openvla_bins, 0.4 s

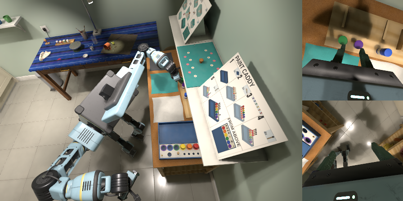R -105 454 791, 12 53 84, -49 77 -41, 110. L 262 -179 1301, 55 38 74, 12 85 -52, 43. Base. Camera 1127, -12 -53 -84

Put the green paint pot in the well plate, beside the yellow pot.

128 128 128 128 128 128 255 132 106 141 127 126 124 101 128 128 128
